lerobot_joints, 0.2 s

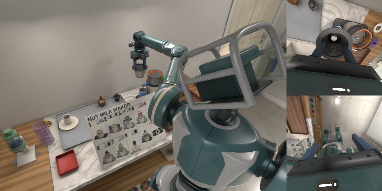R joints 160 24 -116 84 -30 106 -126, 333 -116 1419, 0 0 -100, 0 -100 0, 110. L joints 108 17 87 72 73 94 -18, 348 637 1165, 1 -1 -100, 95 -32 1, 57. Torso joints 483. Base. Camera -415 -67 1734, 59 52 -62, 66 -75 0
{"right_j1.pos": 160.1, "right_j2.pos": 24.0, "right_j3.pos": -116.2, "right_j4.pos": 84.5, "right_j5.pos": -29.6, "right_j6.pos": 105.9, "right_j7.pos": -126.2, "right_grip.pos": 100, "left_j1.pos": 108.4, "left_j2.pos": 17.0, "left_j3.pos": 86.9, "left_j4.pos": 71.6, "left_j5.pos": 73.0, "left_j6.pos": 93.5, "left_j7.pos": -18.0, "left_grip.pos": 52, "t1.pos": 482.7, "forward.pos": 0.0, "left.pos": 0.0, "turn_left.pos": 0.0}

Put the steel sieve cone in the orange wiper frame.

{"right_j1.pos": 160.1, "right_j2.pos": 24.0, "right_j3.pos": -116.2, "right_j4.pos": 84.5, "right_j5.pos": -29.6, "right_j6.pos": 105.9, "right_j7.pos": -126.2, "right_grip.pos": 100, "left_j1.pos": 108.6, "left_j2.pos": 16.1, "left_j3.pos": 87.1, "left_j4.pos": 62.9, "left_j5.pos": 73.5, "left_j6.pos": 96.2, "left_j7.pos": -8.8, "left_grip.pos": 55, "t1.pos": 482.7, "forward.pos": 0.1, "left.pos": -0.1, "turn_left.pos": 0.0}
